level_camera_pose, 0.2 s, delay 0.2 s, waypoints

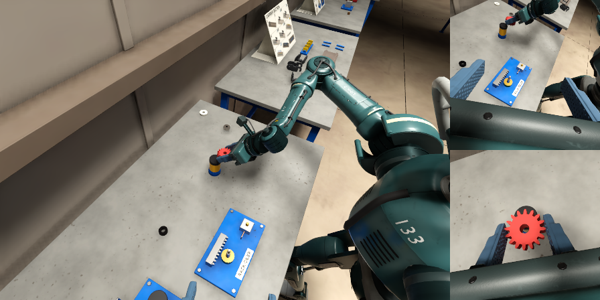R 46 611 539, -61 72 33, 49 1 87, 52. L 40 410 72, 17 44 88, 98 -9 -15, 110. Base. Camera 736, 6 74 67, 100 -7 0
R511653385439572533549501587052 L510603268517544588598491485110 B500500500

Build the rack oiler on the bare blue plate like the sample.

R513651348436572526539501592046 B499500500
